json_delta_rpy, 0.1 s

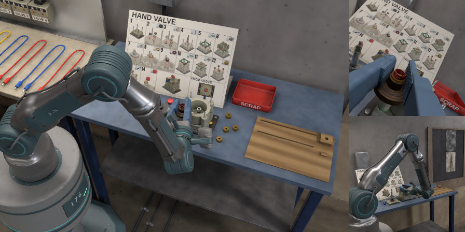R 443 348 118, -25 97 1, 95 24 20, 21. Base. Camera 730 -508 1055, -24 62 -75, 94 35 -1

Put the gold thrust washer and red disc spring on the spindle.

{"arm": {"position": {"x": -0.1, "y": -0.1, "z": 1.6}, "grip": 0.13}}
